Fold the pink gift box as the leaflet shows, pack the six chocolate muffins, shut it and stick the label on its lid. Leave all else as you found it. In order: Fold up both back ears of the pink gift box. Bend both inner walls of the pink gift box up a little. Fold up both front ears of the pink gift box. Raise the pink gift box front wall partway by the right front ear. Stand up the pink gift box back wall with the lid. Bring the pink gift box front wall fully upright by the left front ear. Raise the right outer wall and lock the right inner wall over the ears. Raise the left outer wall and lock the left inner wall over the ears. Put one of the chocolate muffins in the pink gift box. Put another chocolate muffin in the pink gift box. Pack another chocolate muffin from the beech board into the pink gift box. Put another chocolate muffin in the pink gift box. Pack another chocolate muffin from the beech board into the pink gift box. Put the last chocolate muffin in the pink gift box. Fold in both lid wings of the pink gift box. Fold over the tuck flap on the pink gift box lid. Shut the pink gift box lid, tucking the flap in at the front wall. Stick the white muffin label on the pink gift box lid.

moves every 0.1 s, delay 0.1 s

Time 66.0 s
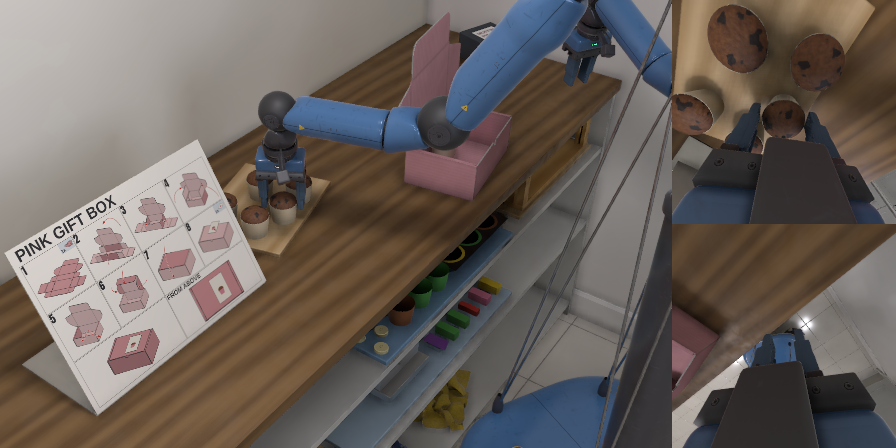C537 R638755718493599514592500540030e677721642 L469777623501599510600500491062e544710592

L500502500500500500497
L500500500
L500500500500500500497
hold
hold
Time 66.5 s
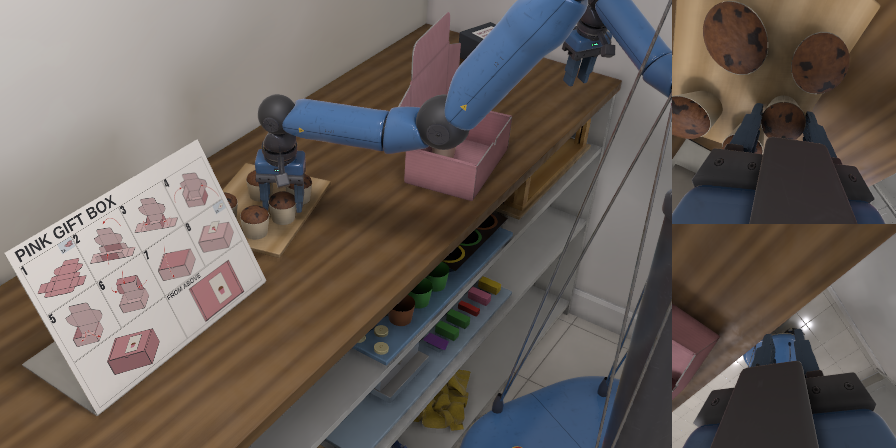C537 R638755718493599514592500540030e677721642 L469778623501599510600500491058e544710593

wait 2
L501500500500500500497
L501500500500500500496
hold
L500500499
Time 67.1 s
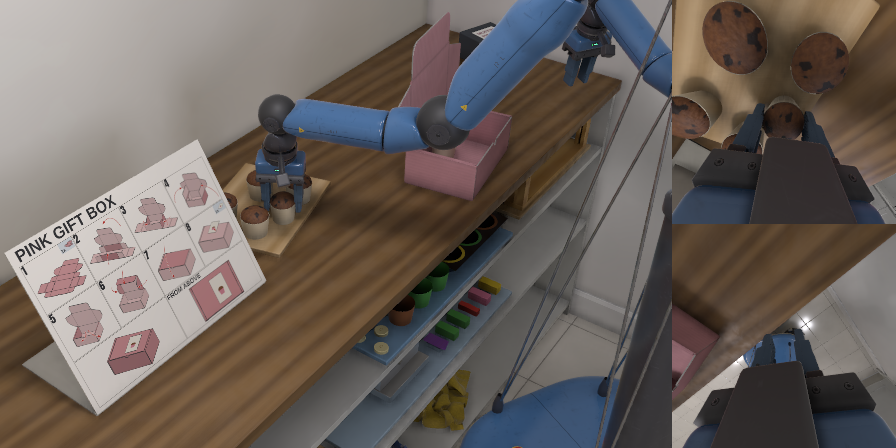C537 R638755718493599514592500540030e677721642 L469778623501599510600500491053e544710593

hold
hold
L500500500500500500497
L500500500500500500496
hold
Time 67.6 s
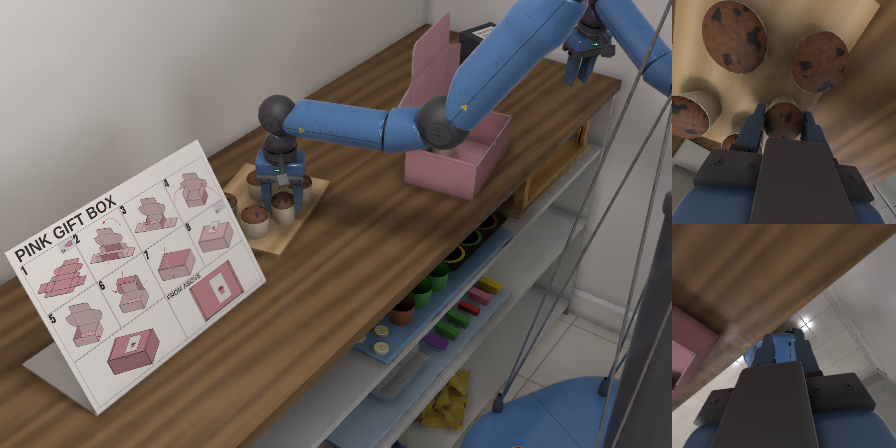C537 R638755718493599514592500540030e677721642 L469778623501599510600500491051e544710592

hold
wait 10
L500496500
L500491500
L500481500
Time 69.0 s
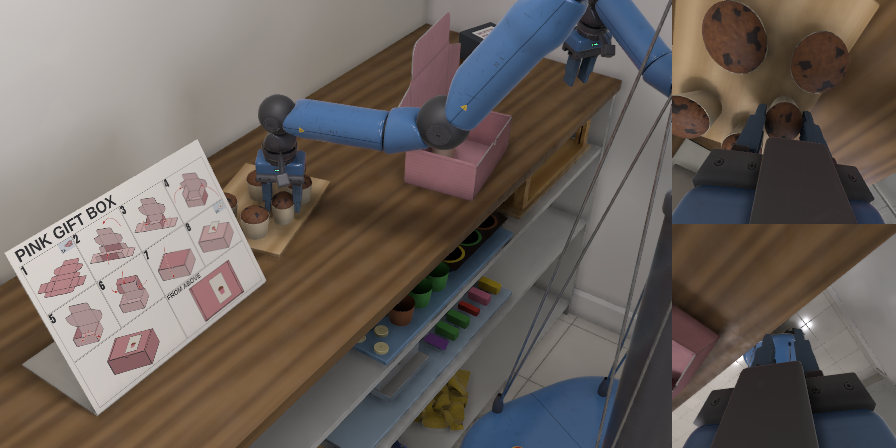C537 R638755718493599514592500540030e677721642 L469777623501599510600500491049e544710592

L501470500
L508457501
L518451502
L539466503500501500500
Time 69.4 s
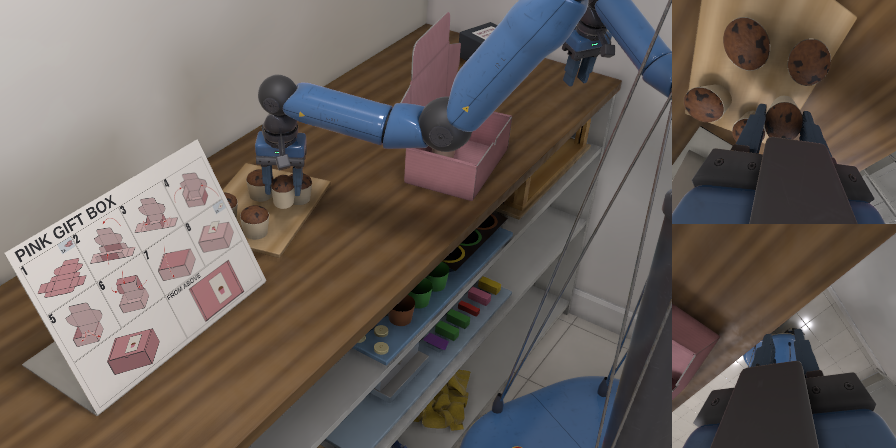C537 R638755718494599514592500540030e677721642 L471765623501599510600500491049e546711592

L559485505
L568495506
L568496506500501499500
L568496506
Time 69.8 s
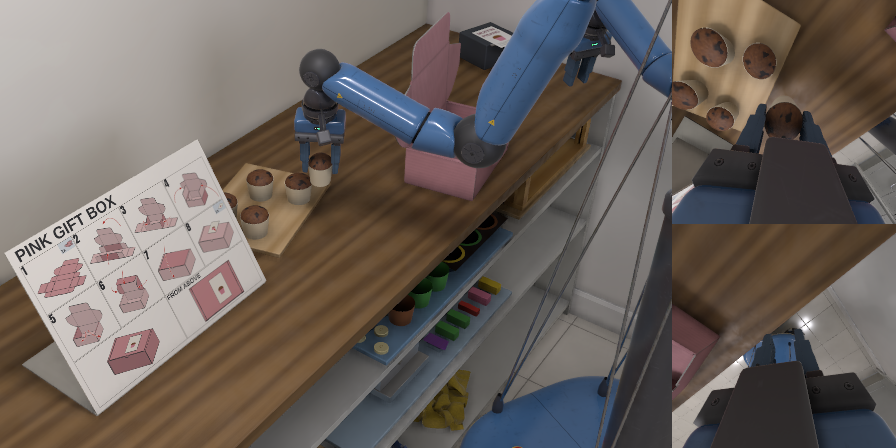C537 R638755718494599514592500540030e677721642 L496755625500599510600501490049e569720587

L567497506500501499500
L566497509
L565497514500501499500
L562498524
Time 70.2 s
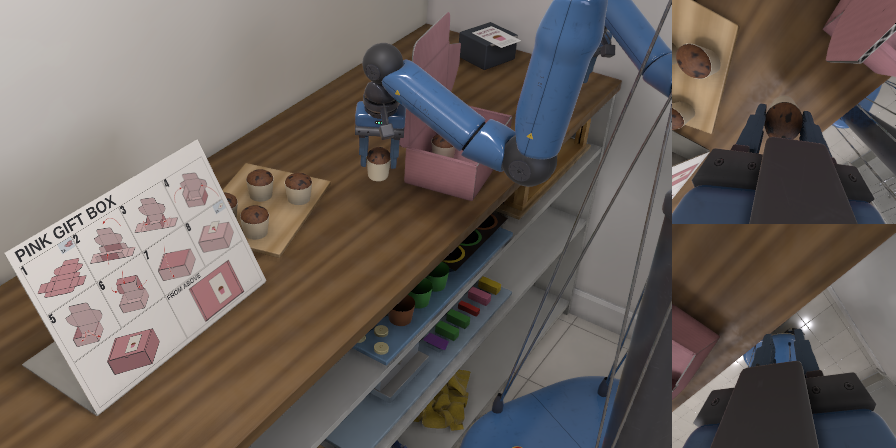C537 R638755718494599514592500540030e677721642 L525753628500599510599501489049e588723578

L558499533500501499500
L553500541
L548502547501501499500
L542508552501501499500
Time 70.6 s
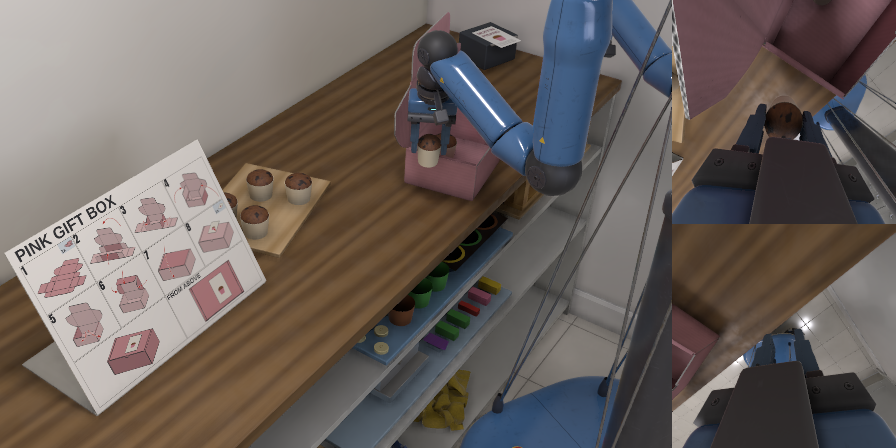C537 R638754718493599514592500540030e677721642 L547753640500600510599501488049e591723575

L535512550
L522509532
L508503512
hold
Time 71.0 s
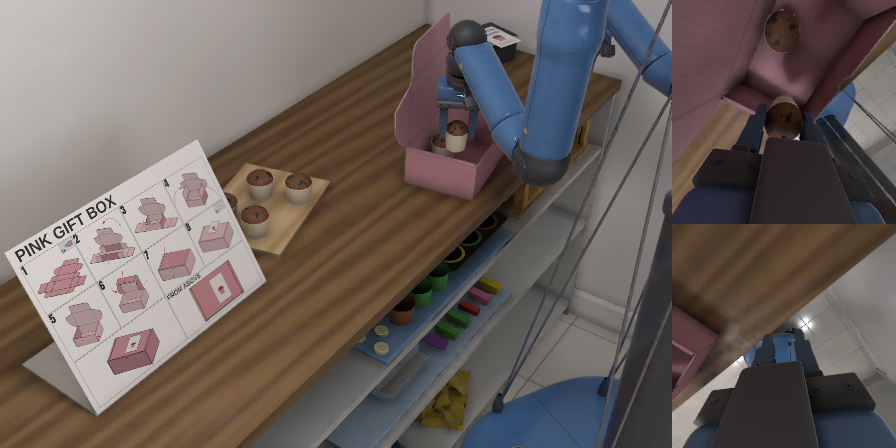C537 R638755718494599514592500540030e677721642 L562756659501600510599500487049e587723582

L500500499
hold
hold
L501516500
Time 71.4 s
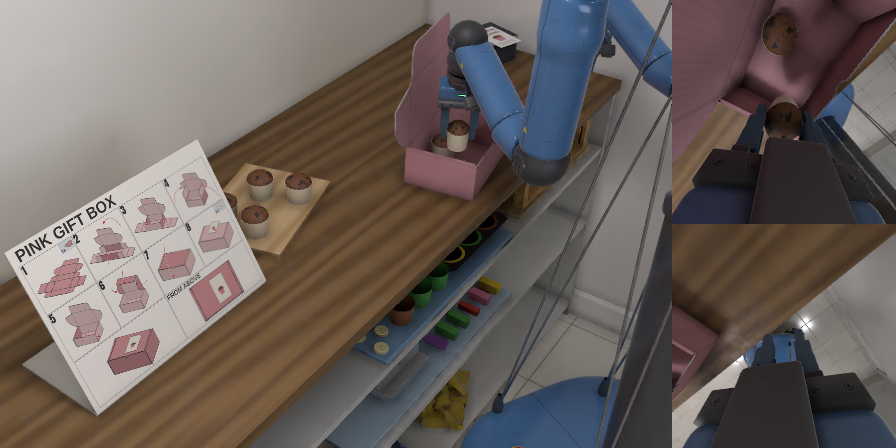C537 R638754718493599514592500540030e677721642 L562756659501599510599500487049e587723582

L502532500
L502542500
L501544500
L500537499
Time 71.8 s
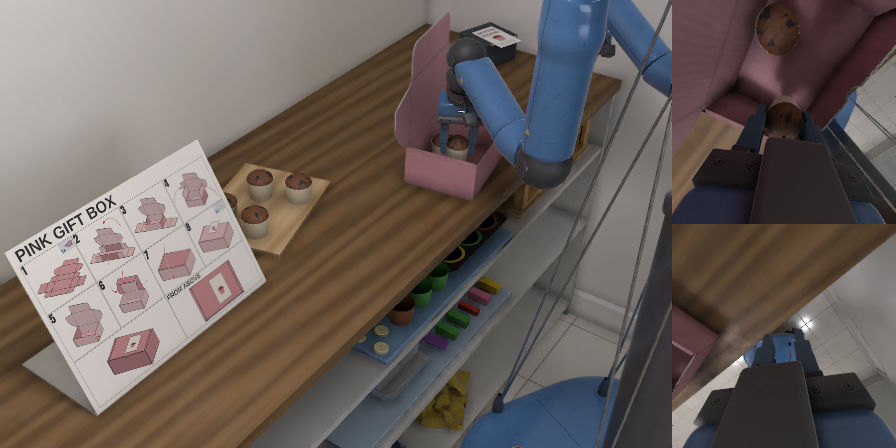C537 R638755718493599514592500540030e677721642 L563771659502599510599500487049e588723578

L500526499500500500515
L500513500
hold
hold
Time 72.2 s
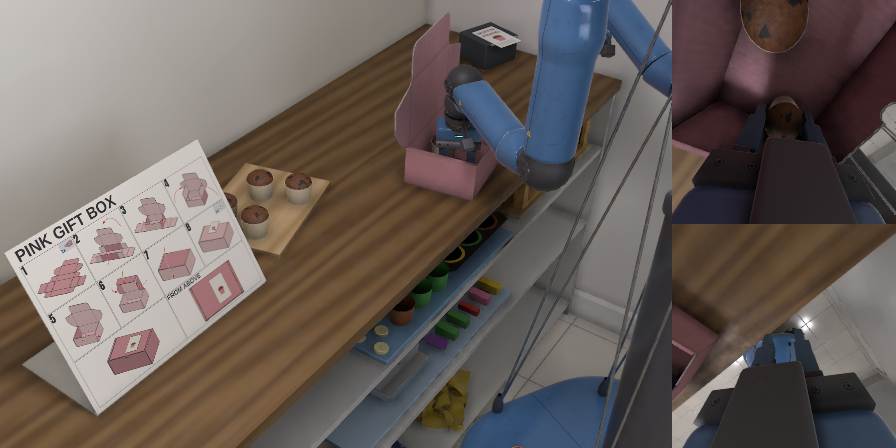C537 R638755718493599514592500540030e677721642 L563781659502599510599500487049e588723578

hold
hold
L500500500
hold
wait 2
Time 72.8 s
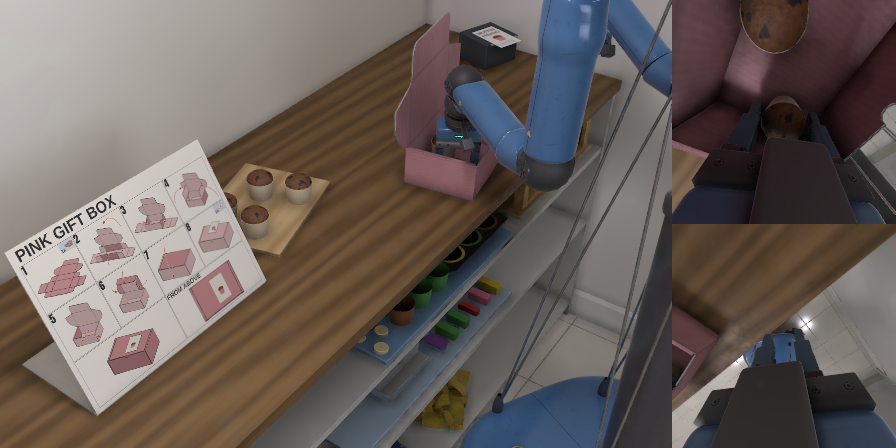C537 R638755718493599514592500540030e677721642 L563781659502599510599500487064e588723578

hold
hold
L501499500
hold
L500499499
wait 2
L500486500
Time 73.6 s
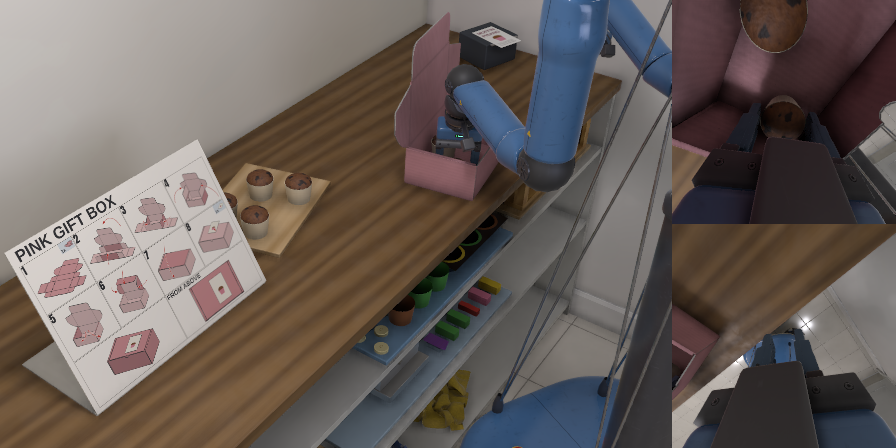C537 R638755718493599514592500540030e677721642 L563780659502599510599500487064e589723578

L500471500
L500455500
L498448496500500500503
L487464478
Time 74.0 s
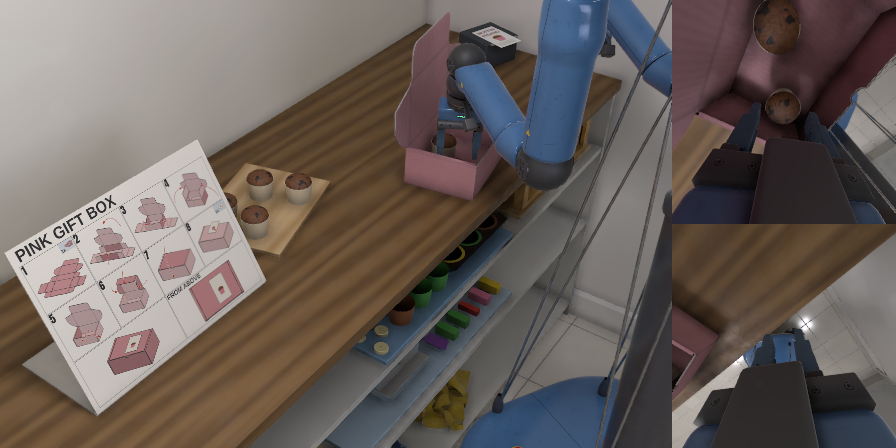C537 R638755718493599514592500540030e677721642 L563765659501599511599500487064e588723579

L473486459500499500500
L463497451501497500500
L458500453502496500500
L455501457503495500500
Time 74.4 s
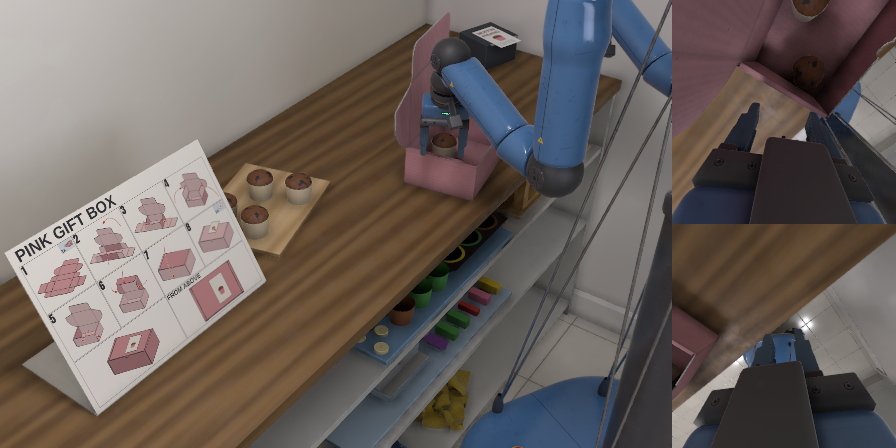C537 R638755718493599514592500540030e677721642 L550759643501599512599500490067e592723573

L452502463503495501500
L447503474502495501500
L442504487502495501500
L438504499502494501500
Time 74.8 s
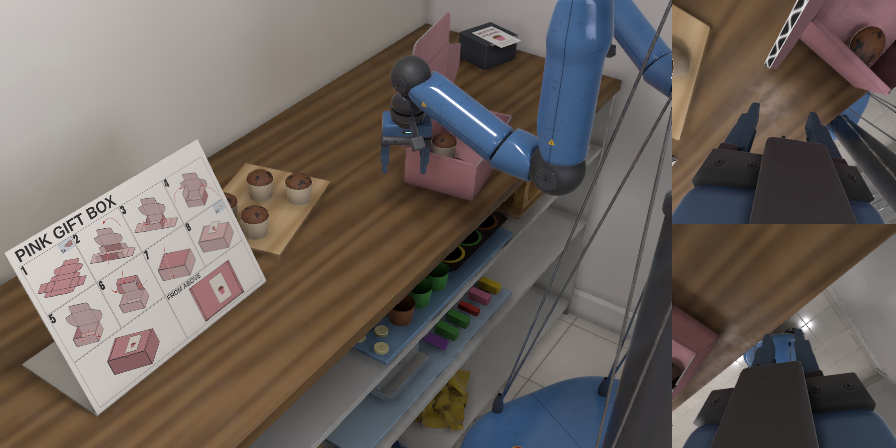C537 R638755718493599514592500540030e677721642 L525760629500598518600500498067e589723577

L438505508502495501500
L438505513502495500500
L438505514502495500500
L439504514503495501500
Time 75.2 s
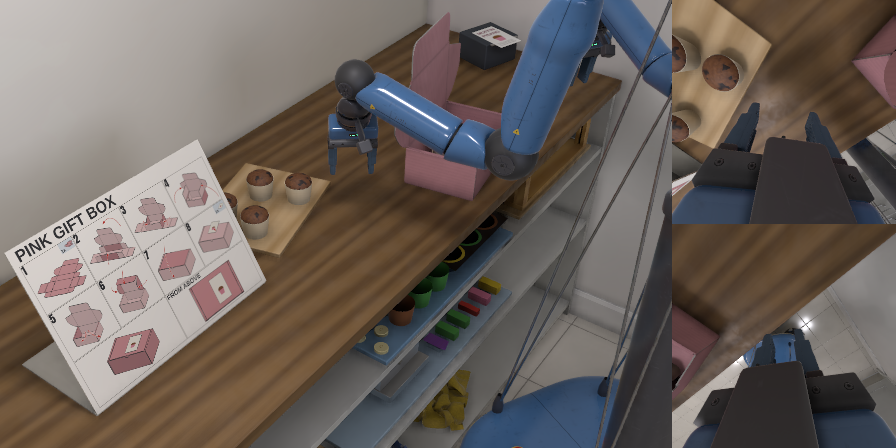C537 R638755718493599514592500540030e677721642 L501761634499598521600500505067e574722585

L439504514503495501500
L439504515503495501500
L439505515503495501500
L441505514503495501500
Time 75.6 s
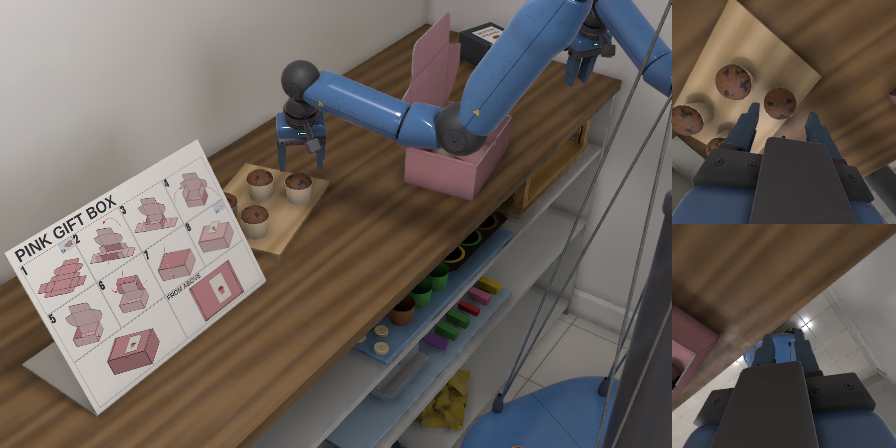C537 R638755718493599514592500540030e677721642 L475764640497597525599500512067e553714594

L445504512502495501500
L464502508
L486500503501498501500
hold
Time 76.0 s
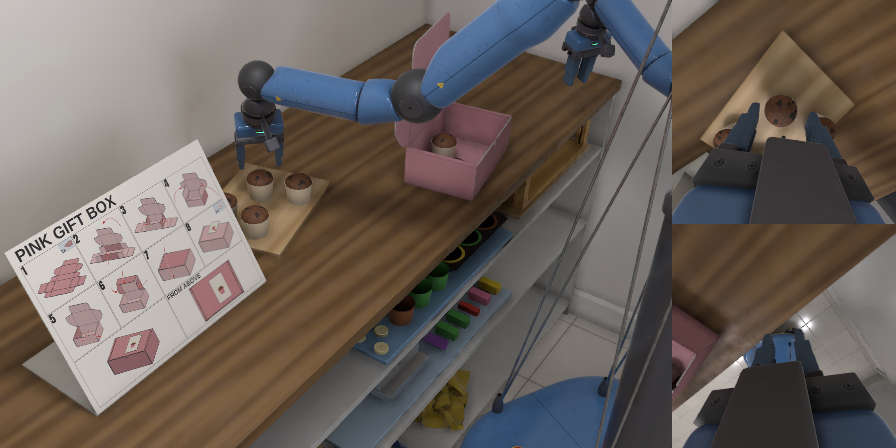C537 R638755718494599514592500540030e677721642 L456765645496596527599499517067e533701600

hold
L499507500
L498516500500500500497
L499523500500500500496
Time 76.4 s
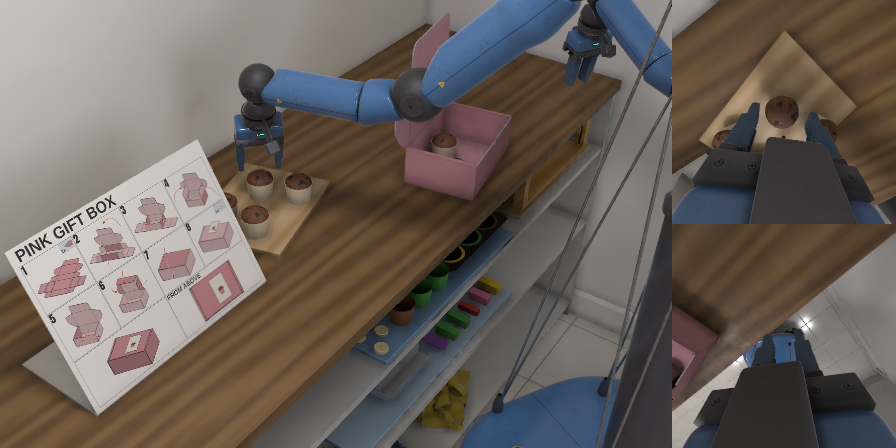C537 R638755718493599514592500540030e677721642 L456768645495596527598500518067e532700600

L500525500
L500521500
L500514500500500500497
L501506500
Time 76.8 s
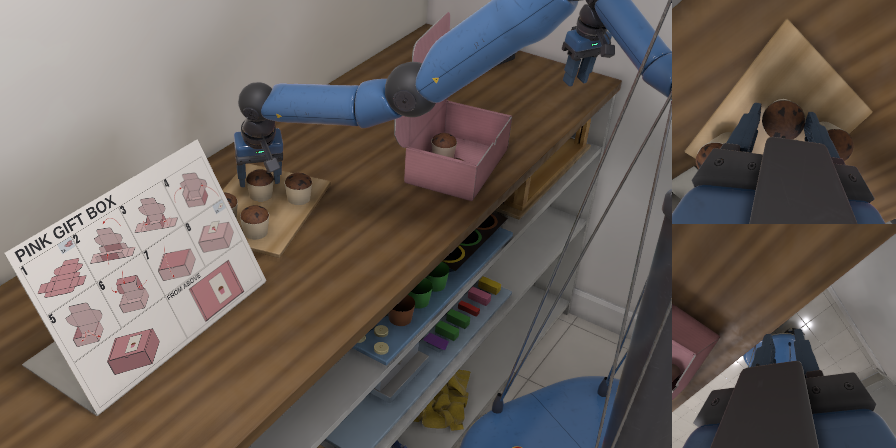C537 R638755718493599514592500540030e677721642 L456777645495596527598500518060e530698601

L501502500500500500497
L500500500
hold
hold
L500500500500500500497
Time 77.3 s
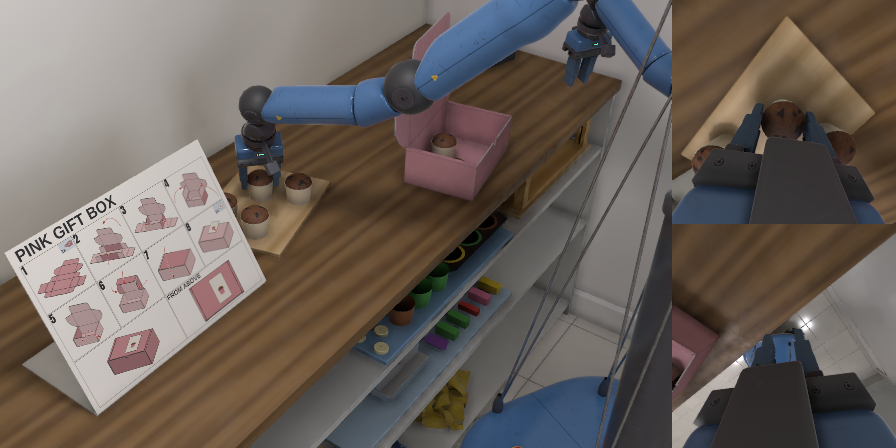C537 R638755718493599514592500540030e677721642 L456778645495596527598500518057e529697601

L500500500500500500496
hold
hold
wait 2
L500500500500500500497
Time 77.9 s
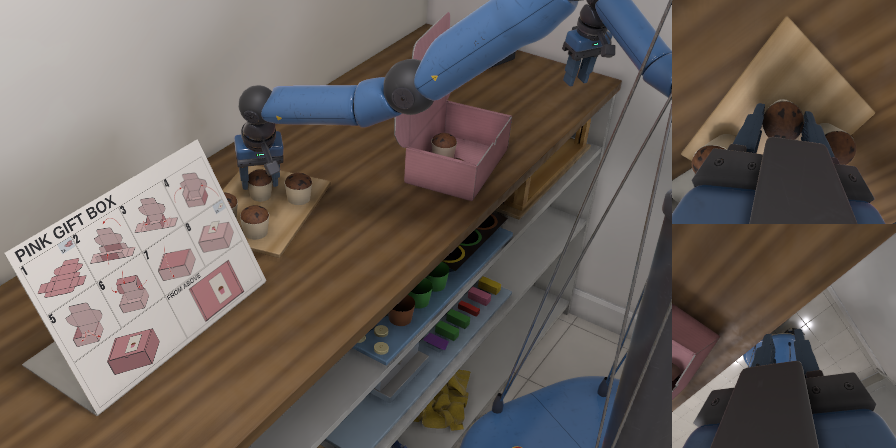C537 R638755718493599514592500540030e677721642 L456778645495596527598500518054e529697601

L500500500500500500496
hold
hold
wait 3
L500500500500500501497
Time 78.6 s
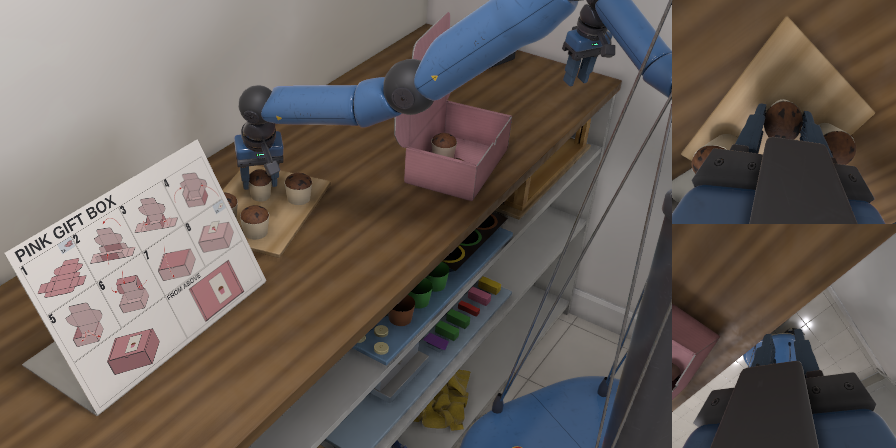C537 R638755718493599514592500540030e677721642 L456778645496596527598500518050e529697601

L500500500500500501496
L500500500500500500509
hold
L500500500500500500497
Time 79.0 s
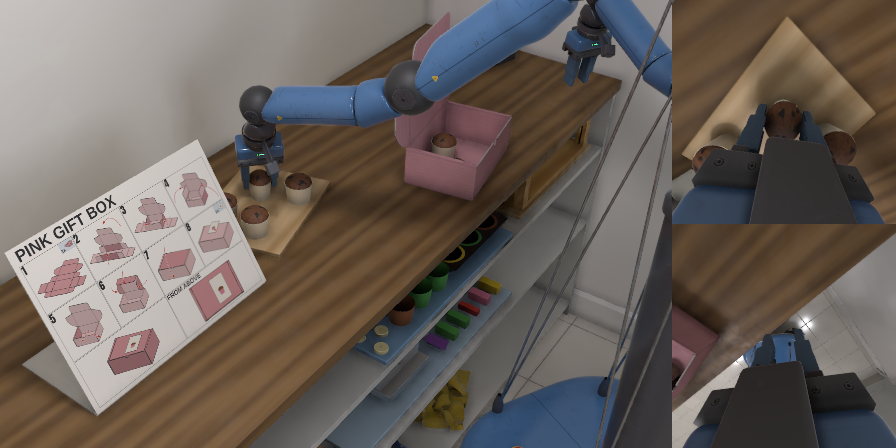C537 R638755718493599514592500540030e677721642 L456778645495596527598500518048e530697601

hold
hold
hold
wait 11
L501496500
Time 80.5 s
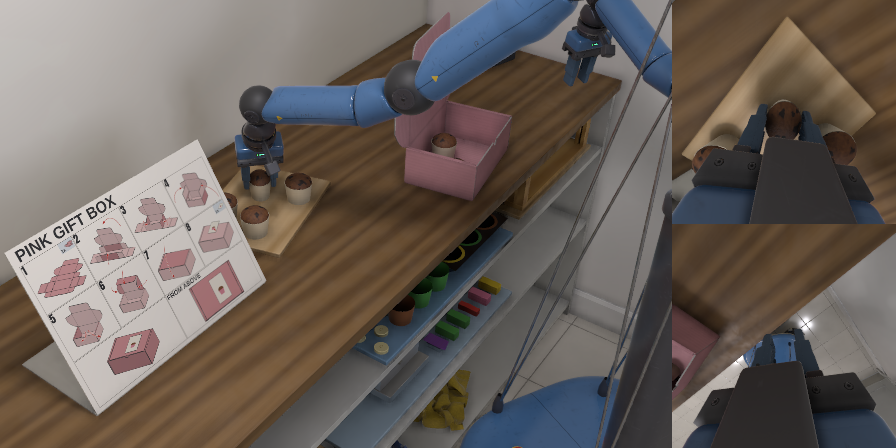C537 R638755718493599514592500540030e677721642 L456778645495596527598500517047e530697601

L501491500
L500481500
L501470499
L507457498500501500500
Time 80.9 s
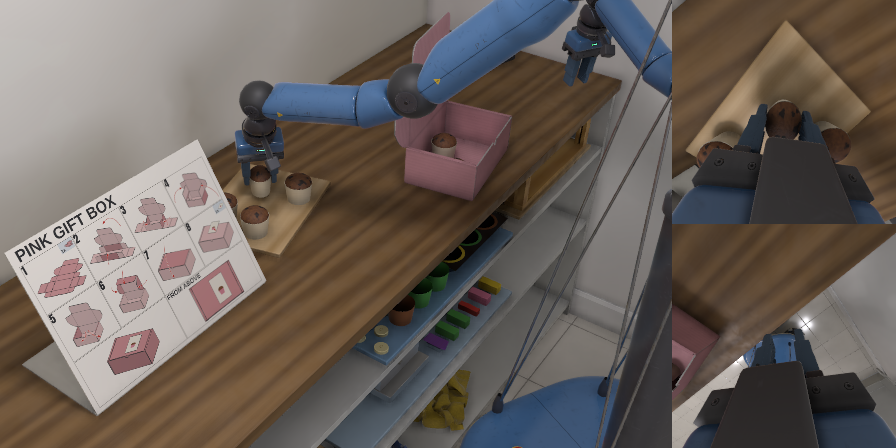C537 R638755718493599514592500540030e677721642 L456774645495596527598500518047e531699601

L517452496
L537466491500502500500
L556486487500504499500
L565496486500504499500
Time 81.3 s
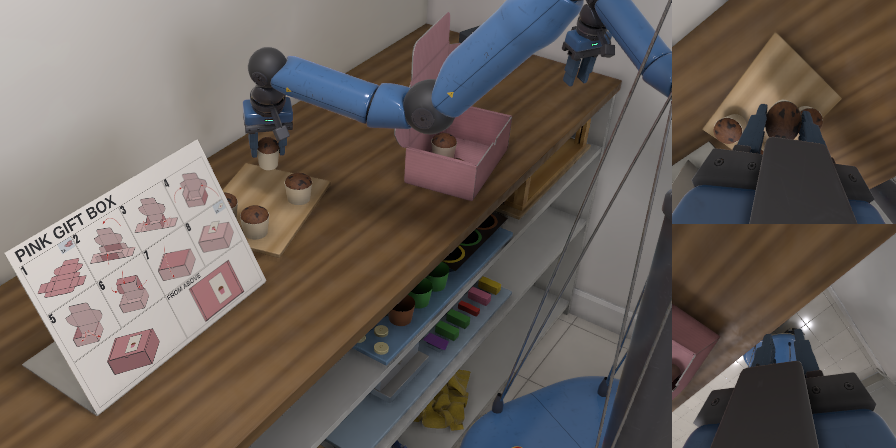C537 R638755718494599514592500540030e677721642 L464757643495596527599501516047e541707597

L566497486500504500500
L565498485500504499500
L565498485500504499500
L565497486500504499500
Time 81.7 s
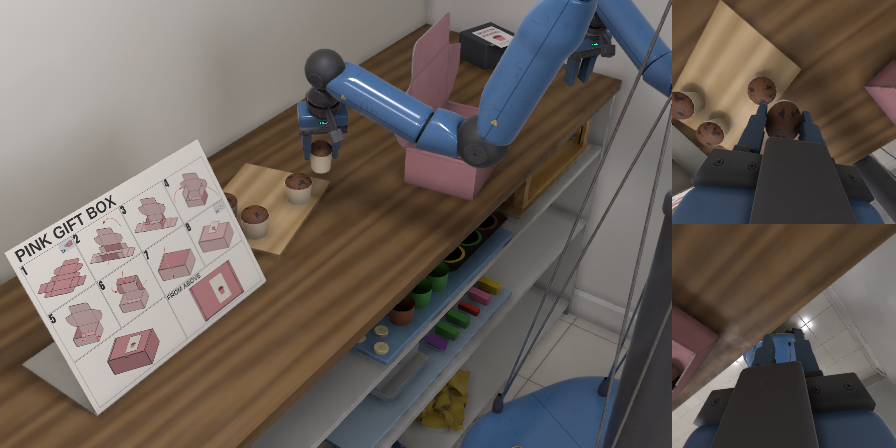C537 R638755718493599514592500540030e677721642 L492755636497596527599501510047e565719589

L565497486500504499500
L565498488500504499500
L565498494500505500500
L561498510500505500500
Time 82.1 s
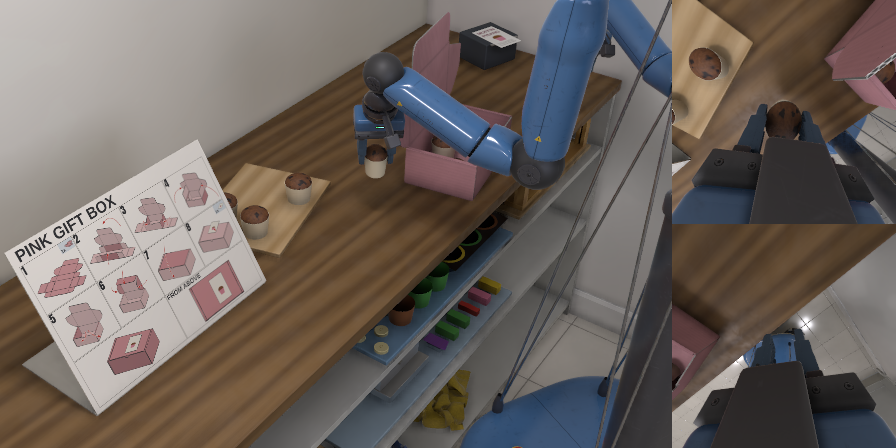C537 R638755718493599514592500540030e677721642 L524753629498596527600501504047e593723575

L554498528500505499500
L544500545500505499500
L534501555500504499500
L529501560501504499500
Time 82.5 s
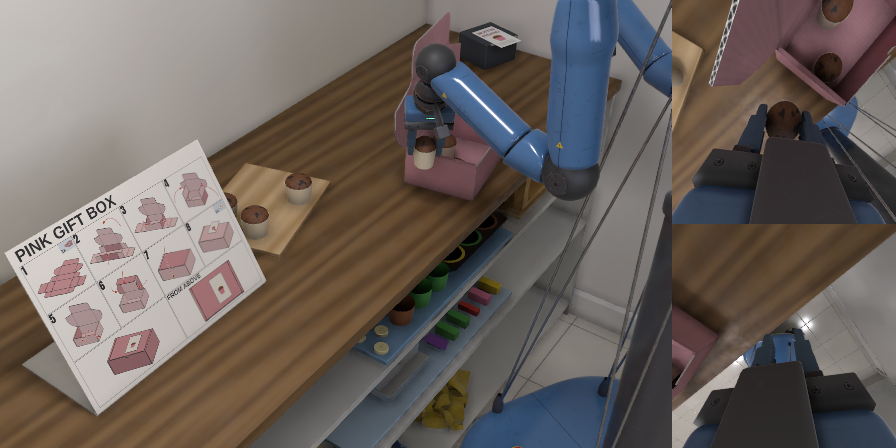C537 R638754718493599514592500540030e677721642 L546752643500596527600501497047e594723571

L529501561501504499500
L530500562501504499500
L529500561501504499500
L529501561501504500500
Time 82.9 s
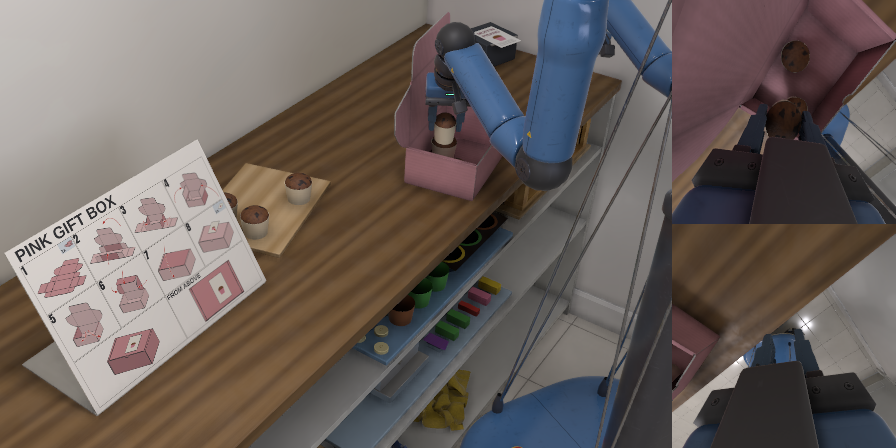C537 R638755718494599514592500540030e677721642 L557753665502596527600500492047e587723581

L528504560500504500500
L523517557
L517529550501501499500
L510522530
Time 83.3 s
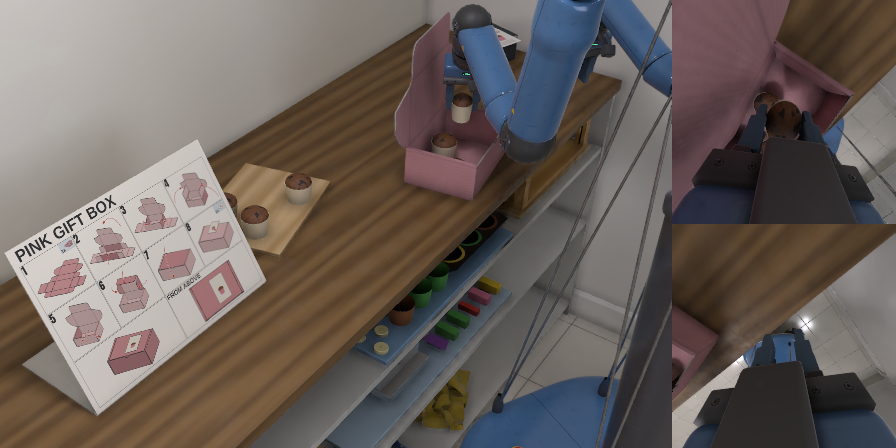C537 R638755718493599514592500540030e677721642 L569756690503596526599501488047e584720599

L504507510
hold
L500500500
hold
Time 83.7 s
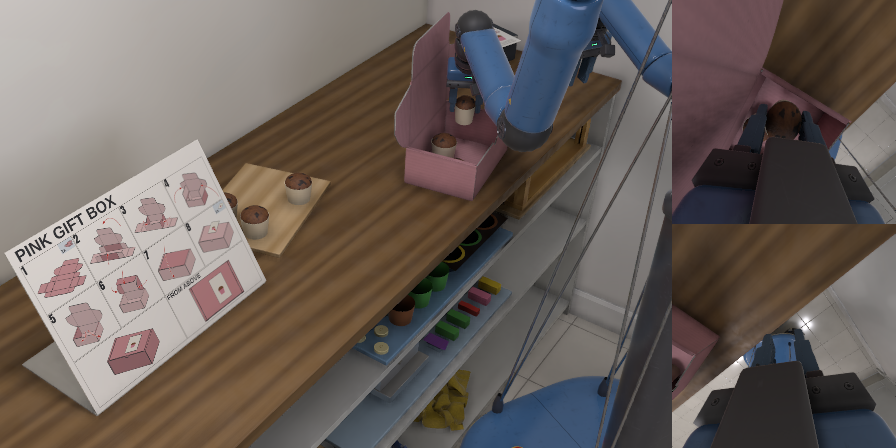C537 R638755718493599514592500540030e677721642 L571762698504596527599500487047e584719604

L500502501
L499509501
L499518500500501500500
L499528500
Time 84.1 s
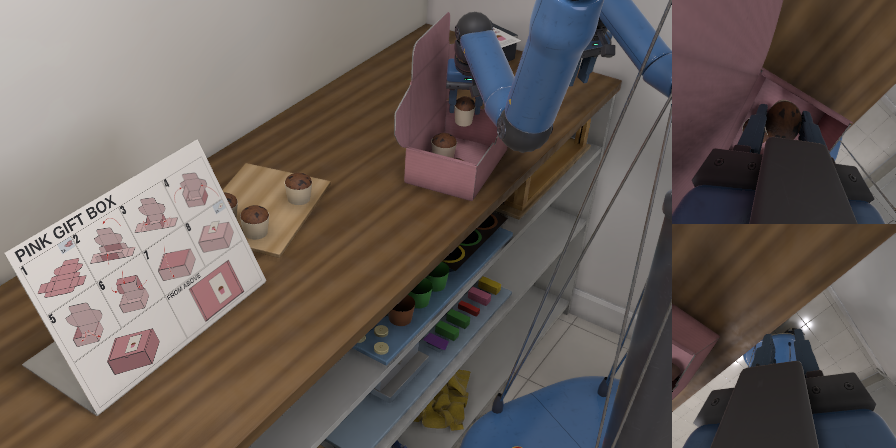C537 R638755718493599514592500540030e677721642 L571765698504596527599500487047e584719604

L500535499
L500532499
L500524499500500500517
L500512500
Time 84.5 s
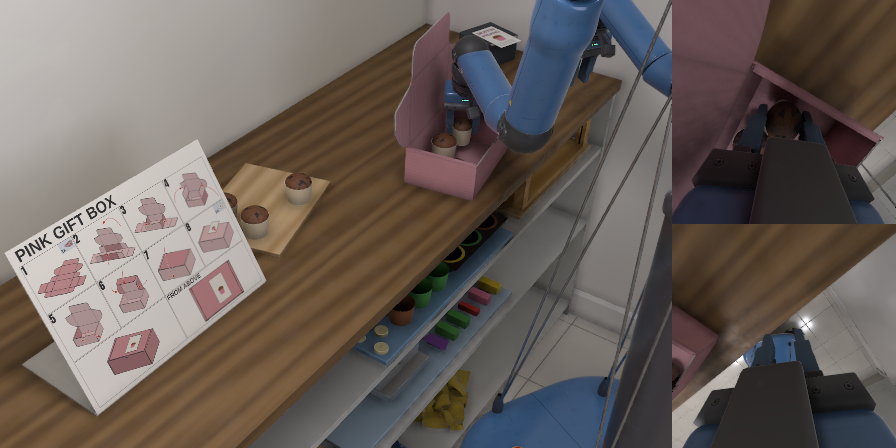C537 R638755718493599514592500540030e677721642 L571777698504596527599500486047e584719604

hold
hold
hold
hold
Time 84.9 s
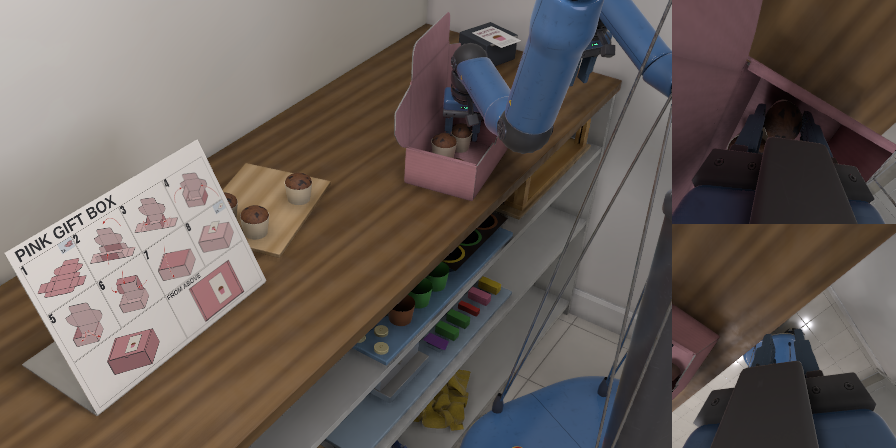C537 R638755718493599514592500540030e677721642 L571780698504596527599500486058e584719604

hold
hold
L500486500
L500471500
L500455500
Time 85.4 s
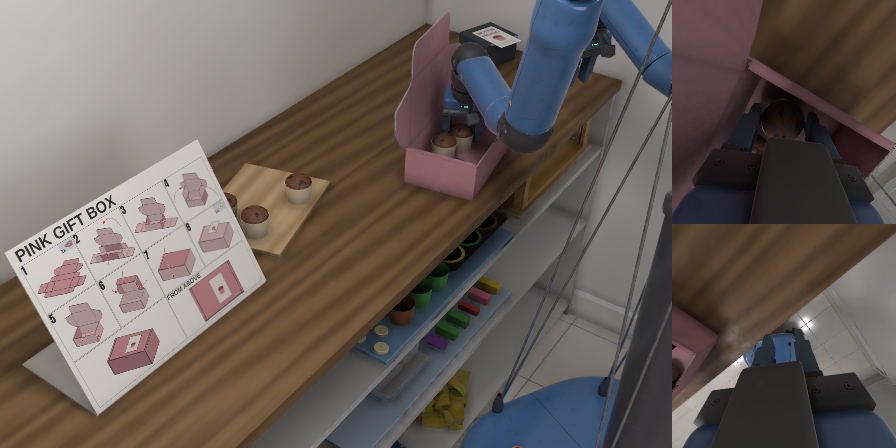C537 R638755718493599514592500540030e677721642 L571778698504596527599500486064e584719604

L499448495500500500503
L491463474500498500500
L483486450500495500500
L476497440500491500500
